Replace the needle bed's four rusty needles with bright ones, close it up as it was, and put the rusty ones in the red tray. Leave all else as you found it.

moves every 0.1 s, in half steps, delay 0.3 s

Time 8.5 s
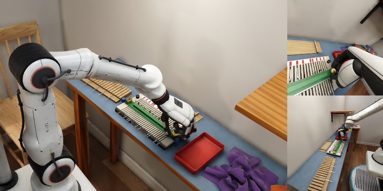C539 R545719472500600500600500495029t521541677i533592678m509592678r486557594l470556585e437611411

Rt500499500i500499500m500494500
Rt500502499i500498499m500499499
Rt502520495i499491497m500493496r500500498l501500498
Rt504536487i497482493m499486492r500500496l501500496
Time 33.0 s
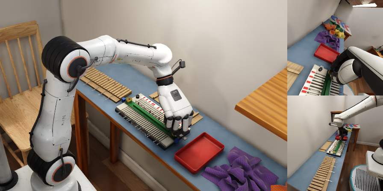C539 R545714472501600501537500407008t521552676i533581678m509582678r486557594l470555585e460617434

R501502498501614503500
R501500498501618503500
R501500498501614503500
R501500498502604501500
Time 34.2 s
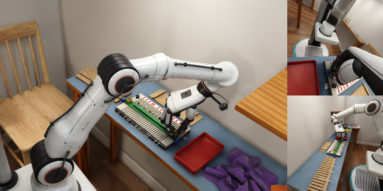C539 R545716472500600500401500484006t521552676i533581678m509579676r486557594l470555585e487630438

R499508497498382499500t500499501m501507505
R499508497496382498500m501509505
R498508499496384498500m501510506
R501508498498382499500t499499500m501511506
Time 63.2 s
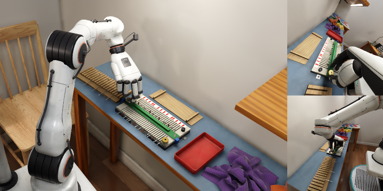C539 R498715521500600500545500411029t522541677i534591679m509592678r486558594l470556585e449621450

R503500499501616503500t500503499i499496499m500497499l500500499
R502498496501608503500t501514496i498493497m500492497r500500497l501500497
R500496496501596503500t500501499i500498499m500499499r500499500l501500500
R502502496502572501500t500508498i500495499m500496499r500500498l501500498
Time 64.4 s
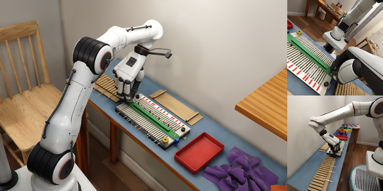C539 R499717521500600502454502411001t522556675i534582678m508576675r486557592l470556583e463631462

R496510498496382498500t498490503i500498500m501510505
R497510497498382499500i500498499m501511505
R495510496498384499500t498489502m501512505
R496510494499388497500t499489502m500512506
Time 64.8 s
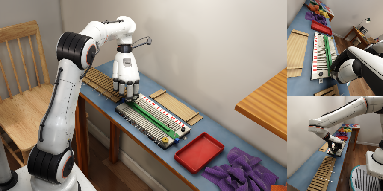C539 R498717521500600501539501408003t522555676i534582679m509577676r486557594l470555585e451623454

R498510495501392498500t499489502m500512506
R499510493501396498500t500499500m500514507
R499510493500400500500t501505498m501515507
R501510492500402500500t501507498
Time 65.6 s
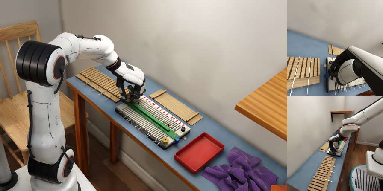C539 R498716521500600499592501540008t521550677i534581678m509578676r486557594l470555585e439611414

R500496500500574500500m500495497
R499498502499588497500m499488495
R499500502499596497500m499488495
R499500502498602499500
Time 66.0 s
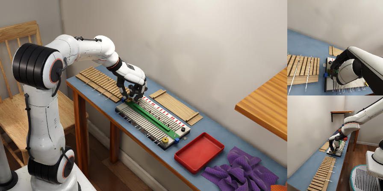C539 R498715520499600500599501517015t521551676i534581678m510594683r486557594l470555585e440612417

R499500502497608501500
R500502500497610501500
R500504500499610502500
R500502500499616502500
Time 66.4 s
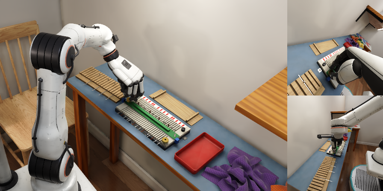C539 R498715521501600501582500443009t521551677i534581678m509582678r486557594l470555585e445616440

R502500501498616504500
R502502501498616504500
R503502499499616502500
R503500497501614503500
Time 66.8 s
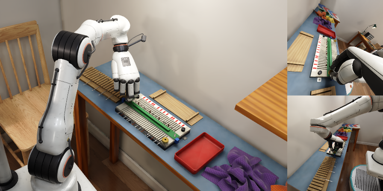C539 R498715521501600500510500401008t521551677i534581678m509582678r486557594l470555585e455626459

R502498496501604503500
R502496496502596501500
R502496496504570502500
R502496496504530502500
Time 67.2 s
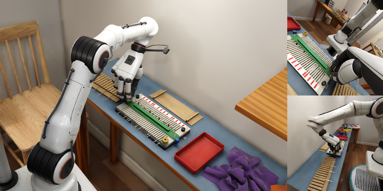C539 R498715521501600499432500427008t521551677i534581678m509582678r486557594l470555585e466631461

R499498497504506502500
hold
R501498498
R501504498
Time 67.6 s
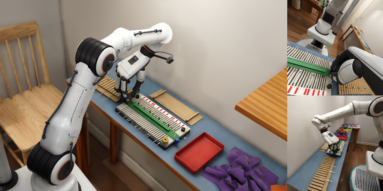C539 R498715521500600499412500452008t521551677i534581678m509582678r486557594l470555585e469630458

R498516499
R498518499500476500500
R500512500500436500500
R501510498500410500500t500501500
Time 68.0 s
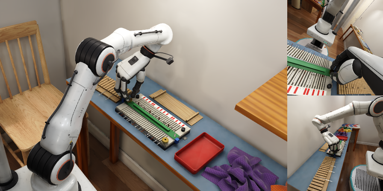C539 R498716521500600500413500452008t521551677i534581678m509581677r486557594l470555585e469630458

R501510498499398497500t500506498i499497499m500502501r500500498l501500498
R499510497499388497500t500511497i499495499m500500501r500500496l501500496
R501508498497382497500t500511496i499494498m500499500r500500496
R502508496497384497500r500500496l501501496
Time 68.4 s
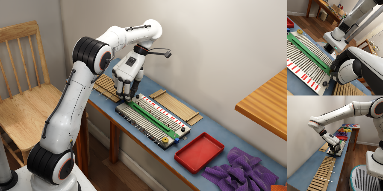C539 R498717521499600501455501411006t522552676i534581678m508578675r486557594l470555585e463631462

R500508496499380497500t501505498m501501501r500500496l501501496
R500508496499384497500t501503500i499498500r500500496
R500508496499386497500t501504500i499498500r500501496l500501497
R498508495499388497500t501504499r500501496l500501497
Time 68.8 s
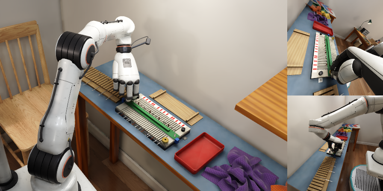C539 R498717521499600501532501405000t521557674i533578677m508576674r486557589l470556580e454625458

R498508495498394499500t501502499i500499499m500503502r500501496l500501497
R500508496500398500500t501499500i501500500m500504502r499501497l500501497
R501508494501400498500t500498501i500501500m500505503r499502499l500501499
R499510493503400499500t500497501r499502501l500500501
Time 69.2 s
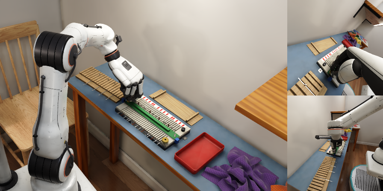C539 R498717521499600500596501471000t521557675i533578677m509576675r487558583l470558575e443614432

R501504494503420499500t500497501r500501503l501499503
R501494494503456499500r500499504l501498504
R500488496501500498500i500501500r500499504l501499504
R501490498500546500500t499496501i501502501m500503502r500499503l500499503
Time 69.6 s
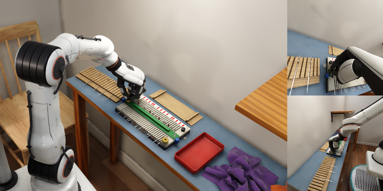C539 R498717521500600499591501540000t522557675i533580677m509577675r486559584l469558576e439611413

R500494500500576500500r500500503l500499502
R499498502501590498500r500500503l500500502
R499498502498596499500r500500503l500500502
R499500502498604499500r500500503l500500502
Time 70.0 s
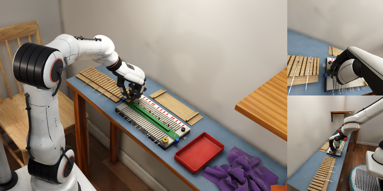C539 R498715520499600500597501523007t521553676i534581678m509581678r486558588l470556580e439611414

R499502502497608501500r500500503l500500502
R500502500497610501500l501500502
R500502500497614501500r500499502l501500502
R500502500499614502500
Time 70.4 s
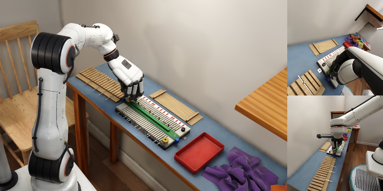C539 R498715521500600501582500442009t521551677i534582678m509581678r486558592l469556582e445616440

R500502500499614502500
R502500501499618502500
R502500501501618503500
R501500498501614503500
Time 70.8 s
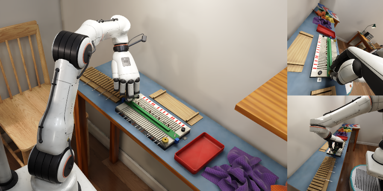C539 R498715521501600500509500400009t521551677i534582678m509581678r486557594l470556584e455626459

R501498498501604503500
R501498498503596503500
R501504498503566503500
R502514496504524502500
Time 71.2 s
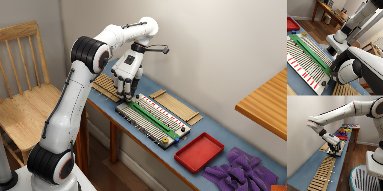C539 R498715521501600499431500428009t521551677i534582678m509581678r486557594l470556584e466631461

R499514497504476502500
R501512498502434501500
R501510498501408498500m501504502
R501510498501394498500m501505503
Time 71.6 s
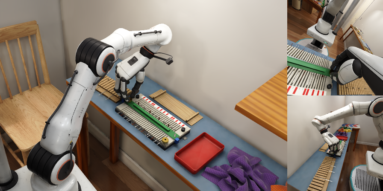C539 R498717521500600500417500445007t521551677i534582678m508579676r486557594l470556584e468631459

R502510496498386499500m501506504
R502508496497382497500m501507505
R502508496497380497500i499499499m501508505
R502508496499382497500t499501500m501509505
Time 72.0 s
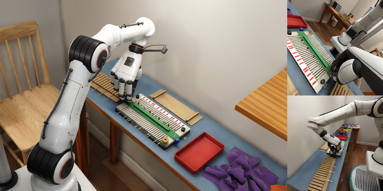C539 R498717521499600502467501405007t522551677i534582679m509577675r486557594l470556584e463630462

R501508498499384497500m501510506
R501508498499384497500m501511507
R501508498499390497500m501512507
R502510496501392498500m501513507
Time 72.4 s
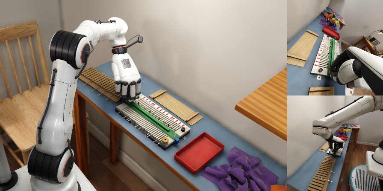C539 R498717521499600500562501422006t521551677i533581678m509577675r486557594l470556584e448620448

R502510496500394500500m501514507
R502512496502398501500m501515507
R500512496503404499500m501516507
R500512496503422499500
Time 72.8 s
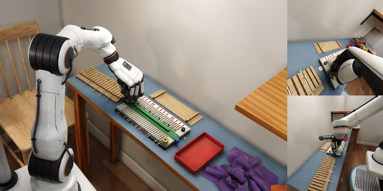C539 R498716521499600499600501493006t521551677i533581678m509578676r486557594l470556584e442612426

R502512496503460499500m501517508
Rt501500500m501517508
Rm501518508
hold
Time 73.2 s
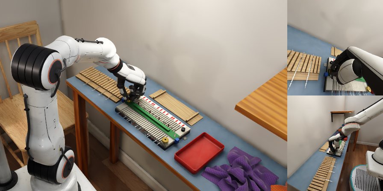C539 R498716521500600500589500546006t521552677i533581678m509579676r486557594l470556584e439611412

Rm501518507
R502506496m501519507
R500496496
R501492498499522502500m501517507
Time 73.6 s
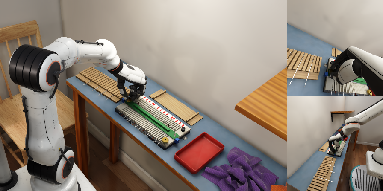C539 R498716521501600500589499546007t522552677i533581678m509579677r486557594l470556584e438611411

R502492501499558502500m500494498
R499496502500580500500m499486495
R499500502498592499500m499486494
R500500500498598499500
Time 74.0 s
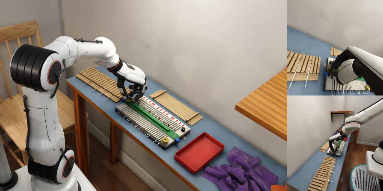C539 R498715520499600500596501527015t522552677i533581678m510596684r486557594l470556584e439611415

R499500502498604499500m500497498
R499500502497608501500
R499502502497612501500m500499500
R500502500497614501500
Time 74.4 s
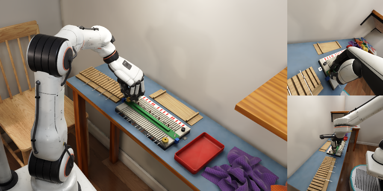C539 R498715520500600501593500464009t522552677i533581678m509583678r486557594l470556584e443613429

R502502501499616502500
R502502501498616504500
R500500500500618504500
R502500501501616503500
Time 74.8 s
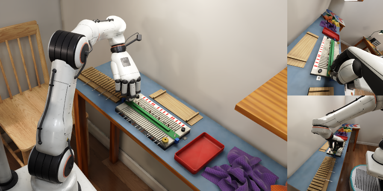C539 R498715521501600501524500403008t522552677i533581678m509582678r486557594l470556584e453624456

R503498499501612503500
R502498496501602503500
R500498496502590501500
R499506497504552502500
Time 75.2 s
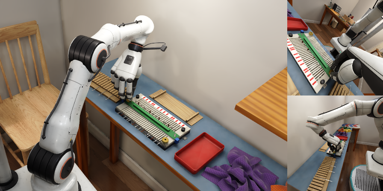C539 R498715521501600500449500414008t522552677i533581678m509582678r486557594l470556584e462631462

R501514498504512502500
R501514498504464502500
R501512498502424501500
R501510498500402500500t499499500m500503502
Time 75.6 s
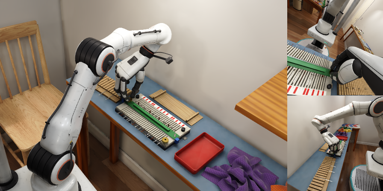C539 R498716521500600499413500450007t522552677i533581678m509580677r486557594l470556584e469630458

R500510500499390497500m501504503
R501510498499382497500m501505504
R501510498497382497500t497499500
R502508496497382497500m501507505
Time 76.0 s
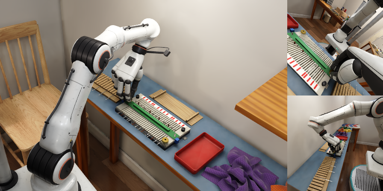C539 R498717521499600501463501407006t523552676i533581678m508579675r486557594l470556584e462630462

R501508498499382497500i501500500m501508505
R501508498498386499500i501500501m501510506
R501508498499386497500
R501508498501388498500m501511507
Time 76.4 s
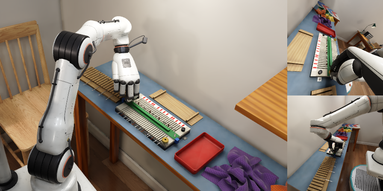C539 R498717521499600501539501408006t521551676i533581678m509577675r486557594l470556584e453624456

R499510497501394498500m501512507
R499510497501398498500m501513507
R500512496502400501500m501514507
R500512496502404501500t501500500m501515507
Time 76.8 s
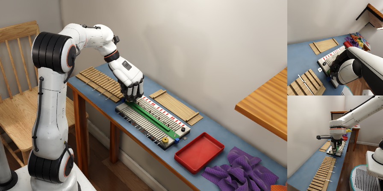C539 R498716521500600499598500478006t520551676i534581679m509577676r486557594l470556584e443613430

R500504496503432499500m501516507
R500492496503474499500i499500499m501516507
R501492498502520501500m501516506
R502496501502560501500m500506502
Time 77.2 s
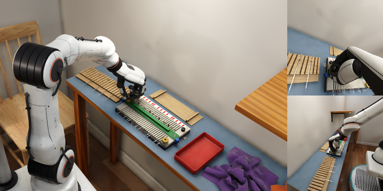C539 R498716520500600499592501540007t521551676i534581679m509578677r486557594l470556584e439611414

R499498502501582498500m499492496
R499498502498592499500m499488495
R499498502498598499500
R500500500498606499500
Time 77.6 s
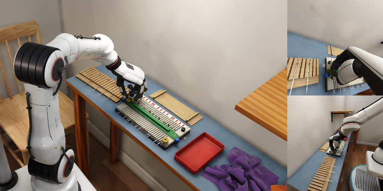C539 R498715520500600501600500508013t521551676i533581678m509591682r486557594l470556584e441612419

R500500500497610501500
R501502503497612503500
R499502502497612503500
R500502500499614502500
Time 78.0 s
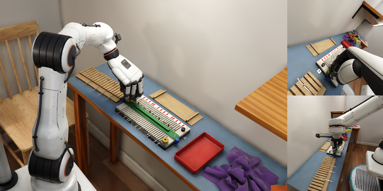C539 R498714520501600501582500443009t521551676i533581678m509582678r486557594l470556584e444615436

R500502500499616502500
R502500501499616502500
R503500499501616503500
R501498498501610503500
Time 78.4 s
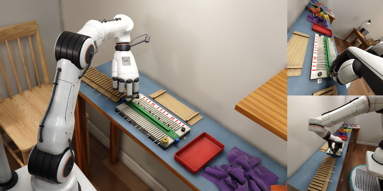C539 R498715521501600500499500400009t521551676i533581678m509582678r486557594l470556584e456627460

R501498498501602503500
R501496498503588503500
R501496498504548502500
R499494497504514502500
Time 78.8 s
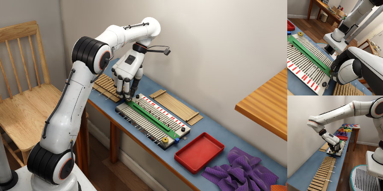C539 R498715521501600499432500427009t521551676i533581678m509582678r486557594l470556584e465631462

hold
R501498498
R501500498502500501500
hold
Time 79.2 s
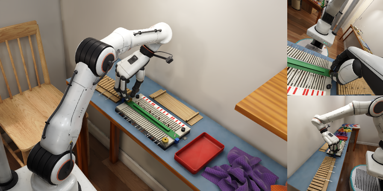C539 R498715521500600499413500451009t521551676i533581678m509582678r486557594l470556584e468630458

R499504497
R501514498
R501516498500476500500
R499508497500438500500
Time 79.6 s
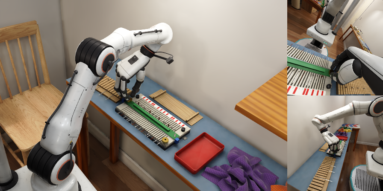C539 R498715521500600500413500451009t521551676i533581678m509582678r486557594l470556584e469630458

R499506497501410498500
R499506497501394498500i501500501
R499506497498386499500m500499500
R499506497496384498500
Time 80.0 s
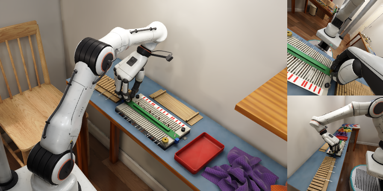C539 R498717521500600501438501421009t522551676i533582678m509582678r486557594l470556584e466631462

R499506497497382497500m501499499
R500506496499384497500
R500506496498384499500m501498499
R499506497498384499500t500501501
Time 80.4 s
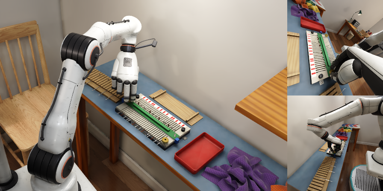C539 R498717521500600501521501402009t521551676i534581678m509582678r486557594l470556584e454625458

R499506497501390498500
R500506496501392498500
R500506496501396498500t500501500m499497499
R500508496500400500500i499500500
